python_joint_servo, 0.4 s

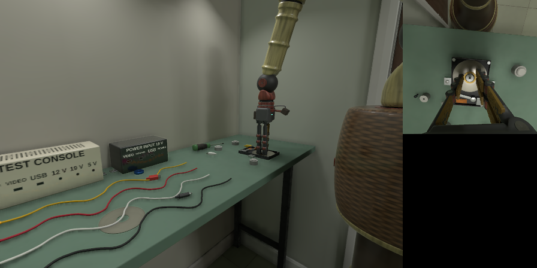R joints -1 16 47 101 0 16 -8, 469 10 850, 1 0 -100, -15 99 0, 33. Torso joints 302. Camera 52 771 1083, 72 -67 -19, -68 -73 -2
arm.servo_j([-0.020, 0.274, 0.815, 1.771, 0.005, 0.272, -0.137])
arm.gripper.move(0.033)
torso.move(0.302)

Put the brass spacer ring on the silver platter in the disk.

arm.servo_j([-0.020, 0.275, 0.815, 1.770, 0.003, 0.271, -0.135])
arm.gripper.move(0.048)
